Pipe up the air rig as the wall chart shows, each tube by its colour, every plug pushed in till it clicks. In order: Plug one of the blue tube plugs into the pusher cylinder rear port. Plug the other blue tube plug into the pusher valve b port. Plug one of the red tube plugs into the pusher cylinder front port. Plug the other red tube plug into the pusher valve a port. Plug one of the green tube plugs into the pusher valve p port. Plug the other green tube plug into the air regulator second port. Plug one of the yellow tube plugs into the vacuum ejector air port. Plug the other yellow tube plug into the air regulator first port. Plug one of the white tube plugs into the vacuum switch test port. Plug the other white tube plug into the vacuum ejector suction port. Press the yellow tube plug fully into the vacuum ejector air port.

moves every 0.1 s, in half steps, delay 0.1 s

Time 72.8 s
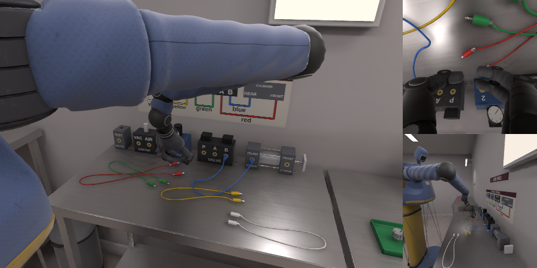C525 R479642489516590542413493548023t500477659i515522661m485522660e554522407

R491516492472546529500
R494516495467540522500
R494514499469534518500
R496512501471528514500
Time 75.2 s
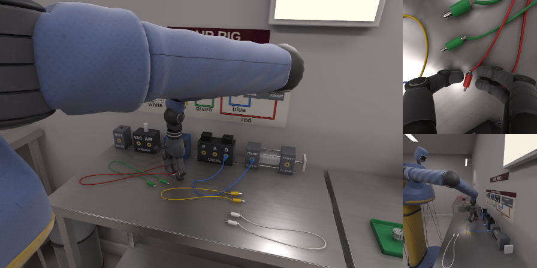C525 R477658486499600499454500589022t500477659i515522660m485522660e546532415

hold
R498504497500500500500
hold
Rm500500501
hold
Rt500504500i500496500m500496501
Ri500495500
Rt500501500i500499500m500499500
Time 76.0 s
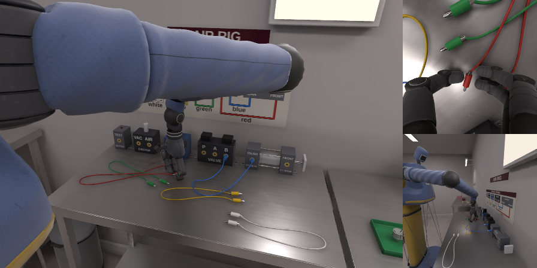C525 R477658486499600500454500589019t500479658i515520660m485520660e546532414

Rt500501500i500499500m500499500
Rt500503499i500498499m500498499
Rt500504498i500497499m500497499
hold
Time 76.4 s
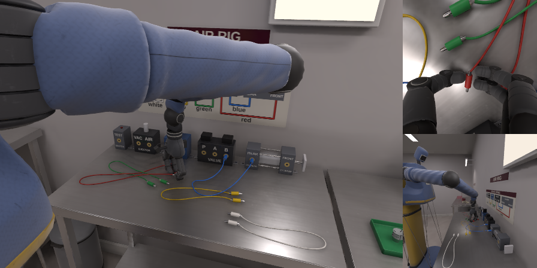C525 R477658486499600500454500589013t500481657i515518659m485517659e546532414

Ri500497499m500498500
Rt500502500i500498500m500498500
hold
Rt500502500i500498500m500498500
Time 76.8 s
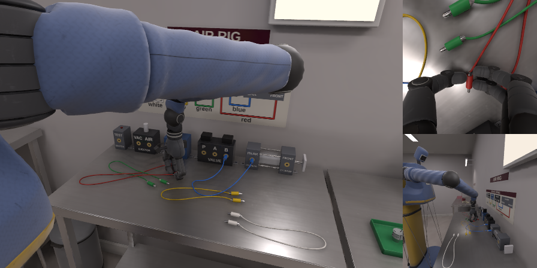C525 R477658486499600500454500589010t500483657i515516658m485516658e546532414

Rm500497500
Rt500503499i500497499
Rt500505498i500496499m500496499
Ri500496499m500495499
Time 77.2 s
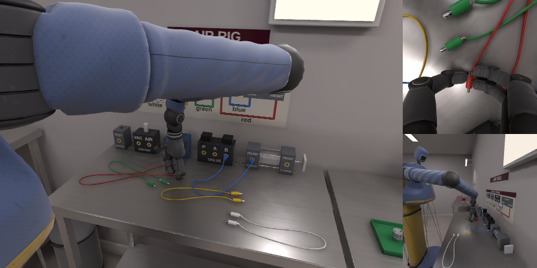C525 R477658486499600500454500589009t500484657i515515659m485515658e546532414

Rt500505498i500496499
Ri500496499
R498496497t500505498
R498492497i500496499m500495499
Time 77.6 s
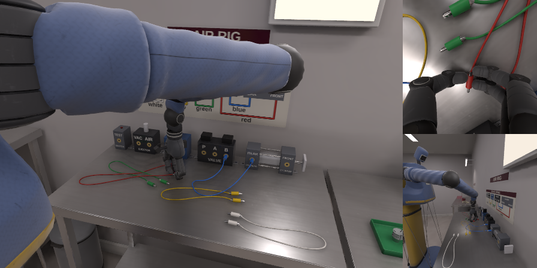C525 R477658486499600500454500589007t500485657i515514659m485515659e546532414

R498486497t500505498i500495498
R499482498t500505498m500494498
R499480498
R499480498t500506497
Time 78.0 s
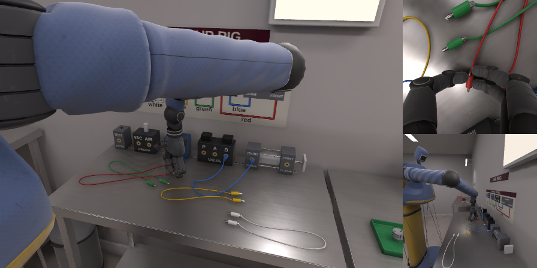C525 R477656486499600499454500589006t500485657i515513659m485515660e547531414

R497486500
Ri500495498
Rm500494497
hold
hold
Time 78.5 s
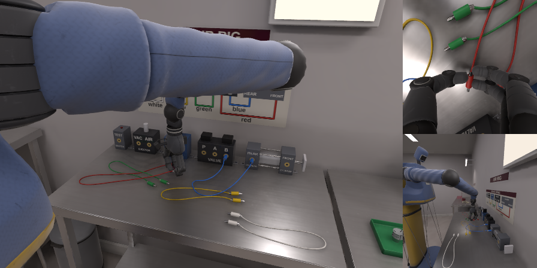C525 R477654486499600499454500589006t500485657i515513659m485515660e547530414

hold
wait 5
R499484498
R500470497t500508496i500494497m500492496e504480499
R505452496502498499500
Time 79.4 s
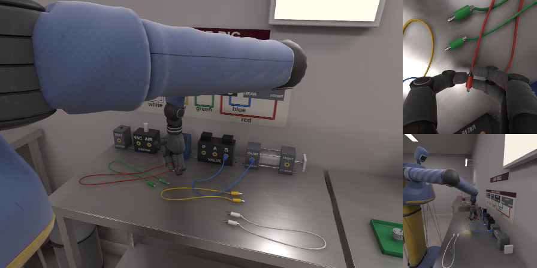C525 R477652486499600500454500589006t500485657i515513659m485515660e547530414

R514438495506496498500e516450488
R524430492516494495500t500508496i500493497e532430469
R533430488530492490500e550440443
R541438484542490486500m500491496
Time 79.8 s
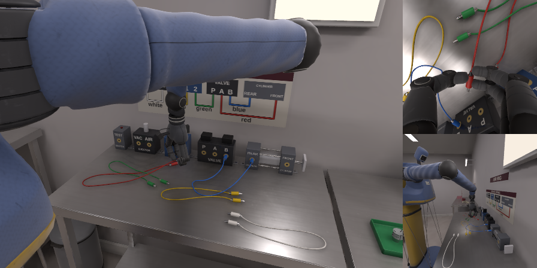C525 R481639485502600509451493587005t500486657i515513659m485515660e552518410

R547444482548488481500e565500404
R551450482550488477500e565514399
R557456483548488474500
R569458479534486472500
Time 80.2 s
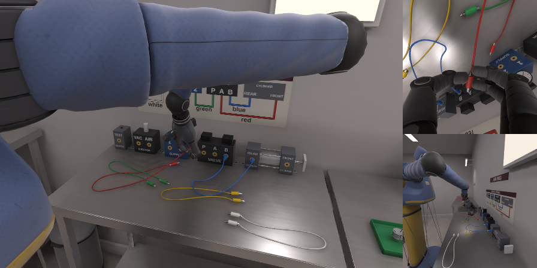C525 R493627483513589544441472576005t500486657i515513660m485514660e565515391

R582458476520484470500
R593464471506482471500e538488404
R599470469495482474500e533480408
R600476467491484474500e528484414
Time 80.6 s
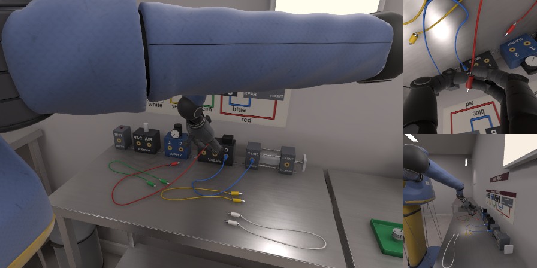C525 R513619477525579556427478564005t500486657i515513660m485514660e574514372

R602486466488484474500e526494418
R603494468488482474500e524498415
R603504468488482474500
R603514468485484474500
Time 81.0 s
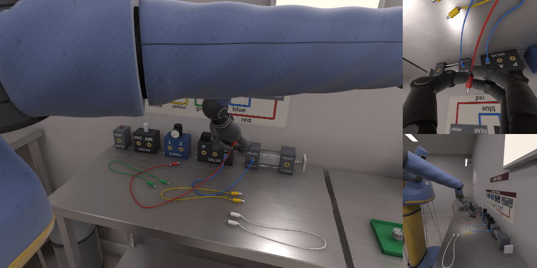C525 R536617470532579553416498554005t500486657i515513660m485514660e580511353

R601522472485484476500
R599532479481484484500e509506448
R592538483474484492500e504498469
R581538492465484506500e501496502
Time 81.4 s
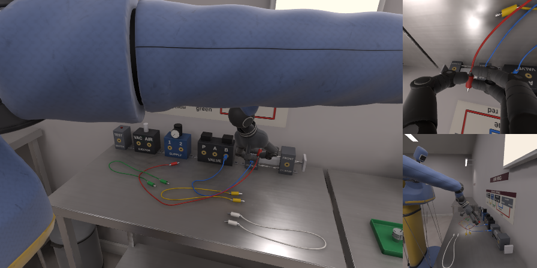C525 R559624465537581546411517542005t500486657i515513660m485514660e582513340

R572540499458486521500e497492532
R564538505456488528500e493496560
R560534510457490532500e485498584
R556536515461490531500e479500598
